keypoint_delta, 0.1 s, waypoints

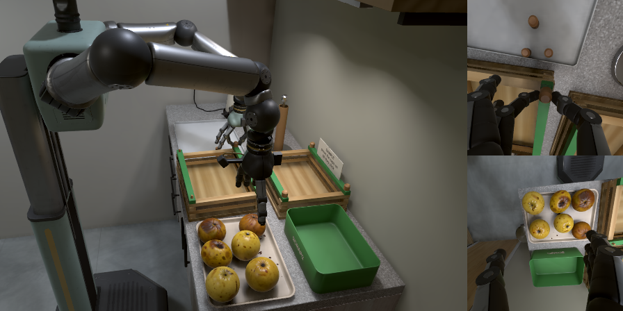R 79 561 704, 0 100 0, -21 0 98, 126, tips 0 -75 145, 23 74 147, 0 74 147, -23 74 147. L 47 747 1314, -6 100 -3, 95 7 31, 14, tips 0 18 144, 23 -78 145, 0 -15 146, -23 -78 145. Base. Camera 863, 3 53 85, 100 -5 0

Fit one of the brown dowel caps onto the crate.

R500500500 L501497500485499496512500505t500477488i500500500m500536478r500500499
